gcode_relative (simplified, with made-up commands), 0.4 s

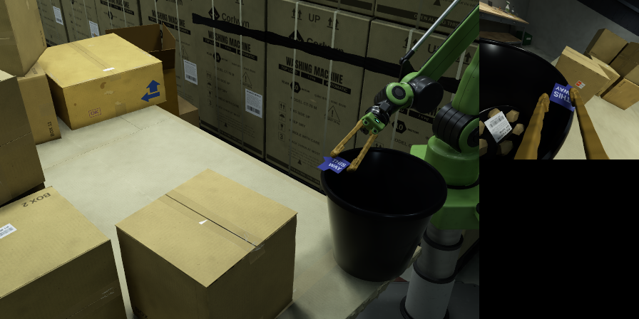R 475 309 1195, 60 72 -36, 74 -32 60, 43. Camera 712 1433 1912, 3 -84 -54, -100 -3 -2

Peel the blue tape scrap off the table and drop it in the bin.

G91 G1 X1.1 Y-0.2 Z3.4 A0.5 B-1.0 C0.0 S40.0
